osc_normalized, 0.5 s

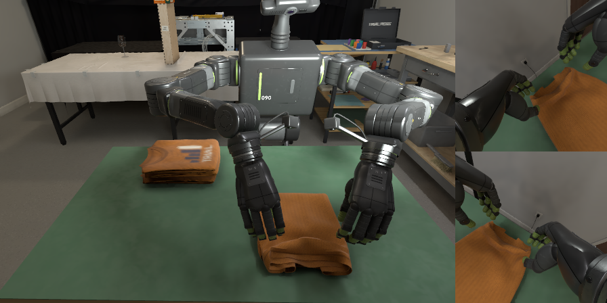R 680 -75 97, -4 23 -97, 99 14 -1, 33, tips 15 23 124, 21 71 125, 4 71 125, -13 72 122, -28 73 110. L 682 67 94, -6 -19 -98, -97 25 1, 33, tips 14 -23 124, 21 -71 125, 4 -71 125, -13 -71 122, -28 -74 109. Base. Camera 1091 -147 510, -86 -4 -51, -3 100 -2

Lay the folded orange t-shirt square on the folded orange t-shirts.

[-0.382, 0.004, -0.010, -0.024, -0.142, -0.012, 0.23, -0.002, -0.020, 0.006, 0.000, 0.009, 0.000, 0.000, 0.011, 0.000, 0.000, 0.007, 0.000, -0.004, 0.013, 0.000, -0.387, 0.012, 0.001, 0.034, -0.160, -0.018, 0.24, 0.000, 0.012, 0.000, 0.000, -0.011, 0.000, 0.000, -0.011, 0.000, 0.000, -0.013, 0.000, 0.006, -0.012, 0.000, 0.000, 0.000, 0.000]
